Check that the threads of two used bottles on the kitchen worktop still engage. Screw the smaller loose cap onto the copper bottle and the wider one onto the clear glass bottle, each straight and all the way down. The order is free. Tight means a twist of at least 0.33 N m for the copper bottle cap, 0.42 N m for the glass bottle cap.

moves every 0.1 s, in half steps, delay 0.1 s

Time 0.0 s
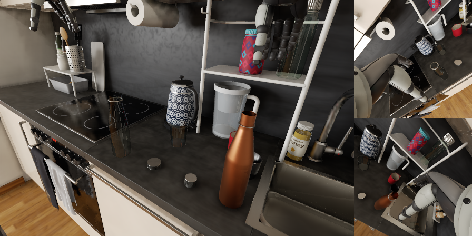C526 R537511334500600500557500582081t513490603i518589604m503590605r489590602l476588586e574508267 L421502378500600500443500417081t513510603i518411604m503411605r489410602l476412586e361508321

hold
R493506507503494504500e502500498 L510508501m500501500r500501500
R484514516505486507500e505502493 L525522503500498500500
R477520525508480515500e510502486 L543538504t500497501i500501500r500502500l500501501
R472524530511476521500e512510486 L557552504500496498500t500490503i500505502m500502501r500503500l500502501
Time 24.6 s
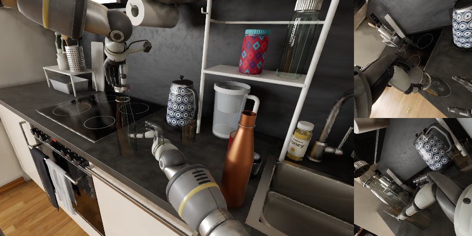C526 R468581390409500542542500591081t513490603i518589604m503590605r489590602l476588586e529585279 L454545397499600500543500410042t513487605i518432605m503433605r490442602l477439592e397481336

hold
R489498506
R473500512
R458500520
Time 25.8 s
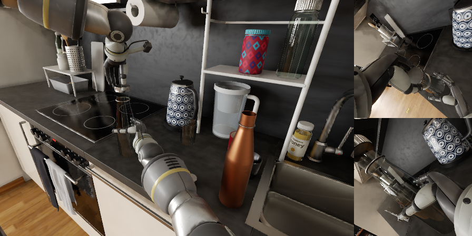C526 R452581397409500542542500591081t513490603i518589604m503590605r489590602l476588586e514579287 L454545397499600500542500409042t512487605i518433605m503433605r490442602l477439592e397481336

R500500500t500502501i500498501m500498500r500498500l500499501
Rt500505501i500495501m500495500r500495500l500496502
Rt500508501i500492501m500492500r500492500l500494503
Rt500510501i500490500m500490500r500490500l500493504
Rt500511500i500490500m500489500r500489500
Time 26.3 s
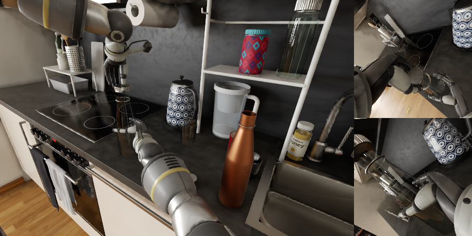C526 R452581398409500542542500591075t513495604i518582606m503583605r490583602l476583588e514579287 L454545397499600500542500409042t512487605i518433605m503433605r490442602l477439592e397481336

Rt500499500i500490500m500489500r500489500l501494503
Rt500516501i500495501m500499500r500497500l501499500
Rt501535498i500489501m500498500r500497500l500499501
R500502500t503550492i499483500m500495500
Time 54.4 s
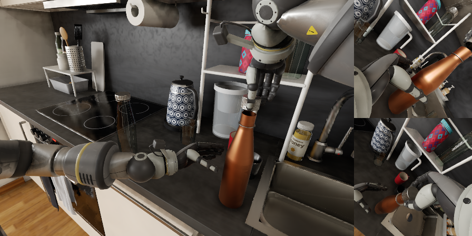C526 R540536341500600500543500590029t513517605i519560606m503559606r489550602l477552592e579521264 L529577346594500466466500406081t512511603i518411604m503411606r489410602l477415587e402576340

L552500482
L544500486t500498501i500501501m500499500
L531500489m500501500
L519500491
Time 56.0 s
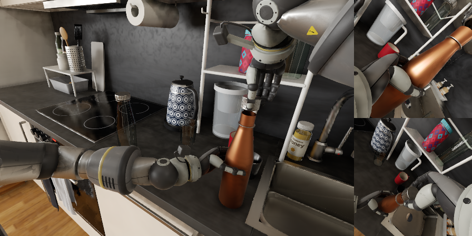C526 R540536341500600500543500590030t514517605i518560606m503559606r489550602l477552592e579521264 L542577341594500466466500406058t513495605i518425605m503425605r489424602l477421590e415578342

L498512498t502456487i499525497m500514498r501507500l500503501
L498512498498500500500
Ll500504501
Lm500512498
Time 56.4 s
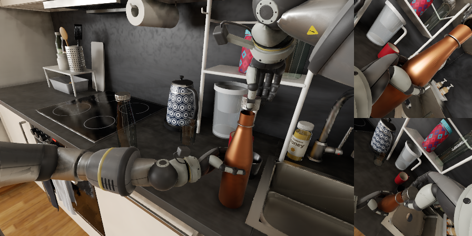C526 R540536341500600500543500590030t514517605i518560606m503559606r489550602l477552592e579521264 L541578341594500466466502406057t515494605i518425605m503426605r490424602l477421590e415579341

Lt500457488i499523498
Lt499461491i499520499m500510499r500505500
R501504504 Lt498463492i499519499m500509499
R499510506 Lt498464493i499518499
R499514506 Lt498465493
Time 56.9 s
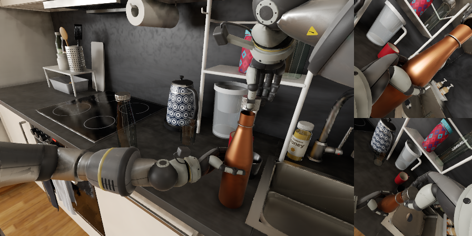C526 R540536342500600500543500590030t514517605i518560606m503559606r489550602l477552592e579521264 L542578341594500466466502406057t515495604i518425605m504426605r490424602l478421590e415579341

R501514504
R502510502 Lt498464493l499503501
R502508502 Lt498463492i499519499
Lt498462491
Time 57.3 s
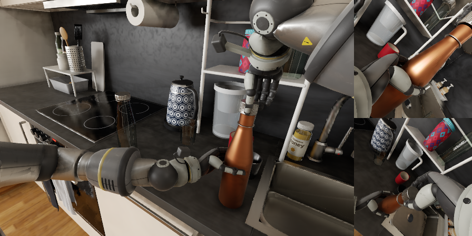C526 R540539342500600500543500590030t514517605i518560606m503559606r489550602l477552592e579522264 L542578341594500466466502406057t515495604i518425605m504426605r490424602l478421590e415579341

R502502498
R499502496
R498502498 Lt497461491i499520499m500510499
R496502503
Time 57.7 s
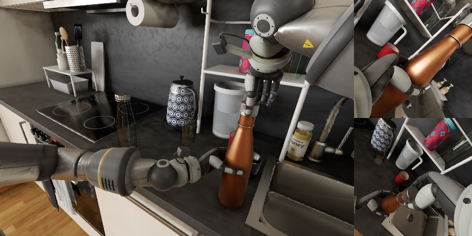C526 R540539342500600500543500590030t514517605i518560606m503559606r489550602l477552592e579523264 L542578341594500466466502406057t515495604i518425605m504426605r490424602l478421590e415579341

R497502505
R501506504 Ll498503501
R502510502
R504518499
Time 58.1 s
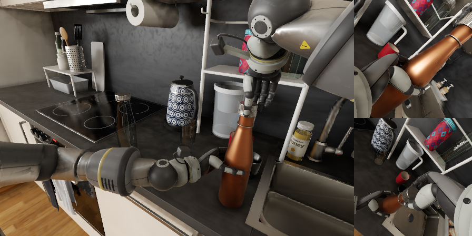C526 R539540342500600500543500590030t514517605i518560606m503559606r489550602l477552592e579523264 L541578341594500466466502406057t514495604i518425606m504426605r490424602l478421590e415579341

R502526500t501526492m501490496
R500522502
hold
Rt502528491
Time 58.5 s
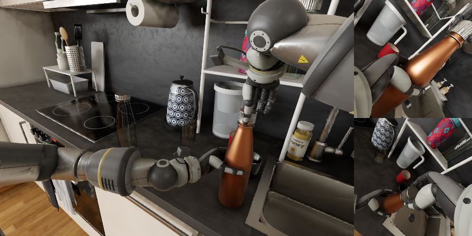C526 R540544342500600500543500590029t513517605i518560606m503559606r489550602l477552592e579525264 L541578341594500466466502406057t514495604i518425606m504426606r490424602l477421590e415579341

Rt502532488i499479493m501489496
R500504500500502500500t503537485i499476492m501487495
R500504500500520500500
R498504502500546500500
R499504504500574500500t504535486i497477492e471450535 Lt497460490i499520498
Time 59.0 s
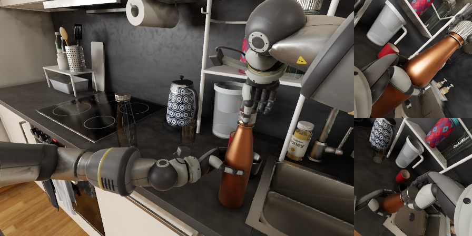C526 R540544342500600500552500585029t511518605i520559606m504559606r489550602l477552592e578524266 L542578341594500466466502406057t514495604i518425606m504426606r490424602l477421590e415579341

R498504502498594500500t507534487e455406539
R500504502498604500500e441394541
R500504502500608500500t509533488i497479493e427398543
R503504504500608500500t509533488m500487496e417406540 Lt496462491i499519498
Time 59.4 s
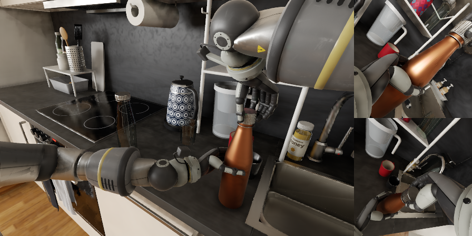C526 R539544342499600500594501533029t510518604i520559606m504559606r489550602l477552592e566504274 L541578341594500466466501406057t514495604i518426605m504426606r490424602l477421590e415579341

R502504502498608500500e411422539
R502504502498608500500e408438537 Lt496463492i499518499m500509499l499503501
R502504502500606498500e414460537 Lt496464493i499517499
R503502504500606500500e437496537 Lt496465493m500508499
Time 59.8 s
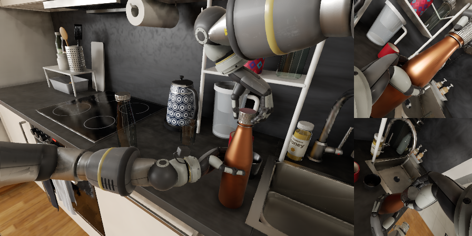C526 R540544342500600500594500465029t513517605i518559606m503558606r489550602l477552592e552492280 L541578341594500466466501406057t514495604i518426605m504426606r490424602l477421590e415579341

R501502504500608500500e447512536
R502504502500608500500t505532488i498480493m502489496e442504531
R500504502500606500500e441498525
R500502502502606500500e454502521
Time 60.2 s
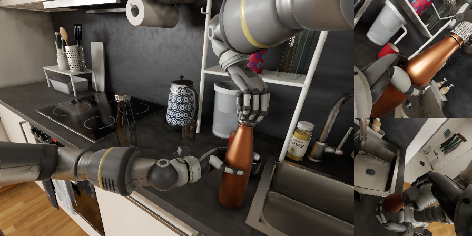C526 R540545342500600499541499409029t513517605i518559606m503558606r489550602l477552592e539491288 L542578341594500465465501406057t514495604i518425605m504426606r490424602l478421590e415579341

R503502504502606500500t505533487i499479493
R505502503500606502500t504535487i499477493m501488496 Lt495464492i499518499m500509498
R504504501500608502500t504535486i500476492m501487495e572518478
R504502501500608500500e593512458
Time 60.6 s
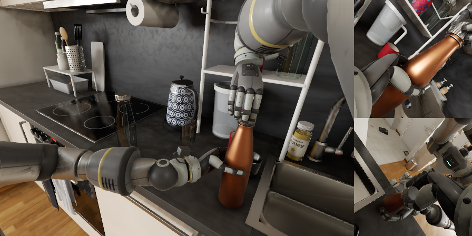C526 R540545342500600500465500406029t514518605i517560606m503559606r489550602l477552592e537493290 L542578341594500465465501406057t514495604i518425605m504426606r490424602l478421590e415579341

R504502499500606500500e603508445
R502502500500606502500e605506428
R502502502502608502500
R502500500502608500500
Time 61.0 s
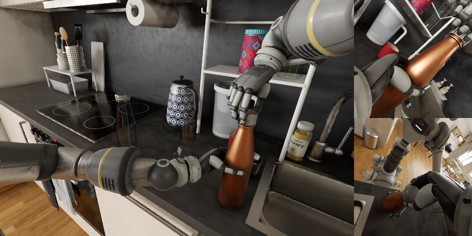C526 R540545342500600500406500467029t514518605i520560606m504559606r489550602l477552592e561494274 L542578341594500465465501406057t513495604i518425605m504426605r490424602l478421590e415579341

R502502500500608500500e556468413
R500502500500604502500
R502500500502600502500e529466423
R498500500502588500500e513464437
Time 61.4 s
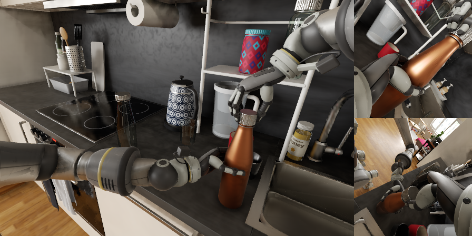C526 R540545342500600499406500534029t509518604i520559606m504560606r489550602l477552592e568488261 L542578341594500465465501406057t513495604i518425605m504426605r490424602l477421590e415579341

R498500502502572500500t515533487i496477492e499464454
R500500502502546500500
Rt521531488i496480493r501494498
Rt522531489i496481493 Lt498466493l498503501
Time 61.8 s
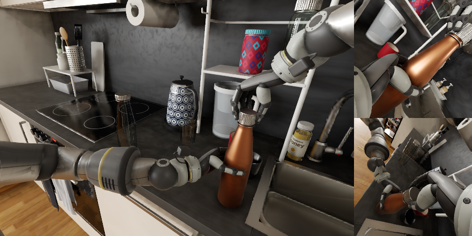C526 R539545341500600500435500576027t502519603i520557606m505561606r489552603l477552592e569481251 L542578341593500464464501407056t512494604i518425605m504426605r490425602l478420590e415579341

Rt523531489m499485495
R504500501t518527492i497483494m499487496r500496499 Lt499471495i499515499m500507499r500504500
Rt507512498i498493498m500495498r500499500 Lt499488499i500506500m500503499r500502500l499502501
Rt497501499i500499500m501500500r500501500 Lt500501500i500499500m500499500r500499500l500501500
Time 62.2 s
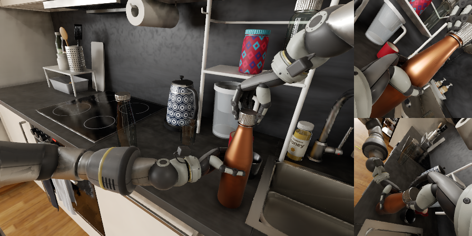C526 R539545341500600500435500576029t506518604i520558606m505561606r489550602l477552592e569481251 L542578341593500464464501407056t512494604i518426605m504426605r490425602l477420590e415579341

Rt498500499i500501500m500501500r500501500l500501500 L496510501l500499500
Rt499500500r500501500l500502500 Li500499500m500499500r500499500
Rt501500500i500501500m500501500r500502500 Lt499500500r500499500l499498499
Rt500499500i500501500m500502500r500503500l500503500 Lt499501500i500498500m500498500r500497500l499498499
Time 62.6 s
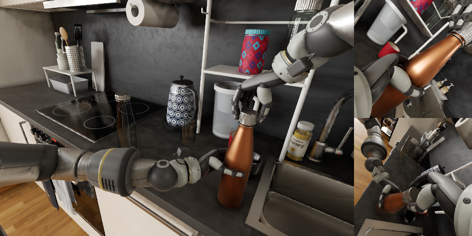C526 R540545342500600500436500577033t503516604i521560606m505563606r489552603l477554592e569481251 L541579341594500465465500406061t513497604i519423605m504424605r490423602l478419589e415579341

Rt502494500i499505500m500506500r500507500l500507500 Lt499506500i499494500m500494500r500494500l499496498
Rt506493500i498509499m499508499r501509500l500513500 Lt499510500i499490500m499490500r500491500l499494497
Rt507492501i497510499m499509499r501512500l500515500 Lt500510500i499490499m499490500r500492500
Rt506493500i498509499m499509499r500515500l500513500 Lt501508499m499492500r500493500
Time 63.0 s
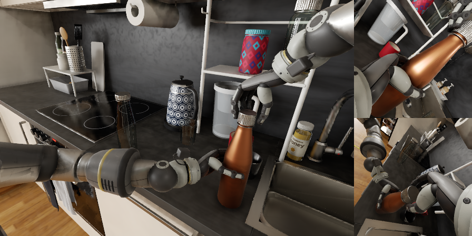C526 R540545342500600500436500577042t506512604i520565606m505568606r489558603l477561592e569481251 L541579341594500466466500406073t512502604i518416605m504418605r490418602l477415587e415579341

Rt504495501m499505500 Lr499495500
Rm499502500r500508499
Rm500499500
Rt501500500m500498500
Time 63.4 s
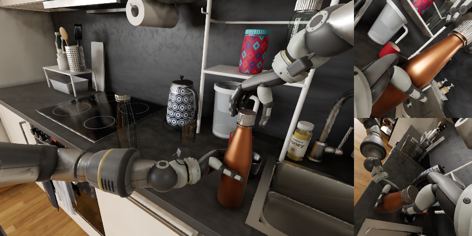C526 R540545342500600500436500577057t512505605i518573605m504576605r489573603l477574592e569481251 L541579341594500466466500406081t513510603i518411604m503410606r489410602l477412586e415579341

hold
hold
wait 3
R500482500 L483500507
R500462500 L464500513
